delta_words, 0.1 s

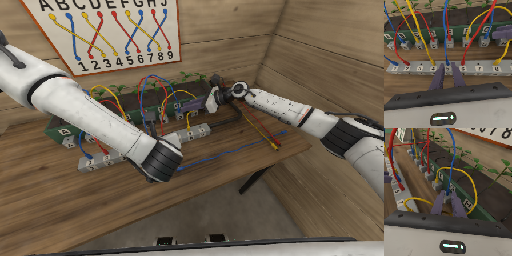R -34 387 480, -82 50 28, 33 1 94, 23. L -153 391 285, -38 66 65, 87 1 49, 23. Base. Camera 464, 0 74 67, 100 0 0

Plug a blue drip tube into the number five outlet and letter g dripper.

R right 7 up 49 near 3 tipnear 4 ccw 1 L right 5 up 12 near 9 tipnear 5 cw 5 tipleft 1 B500500500
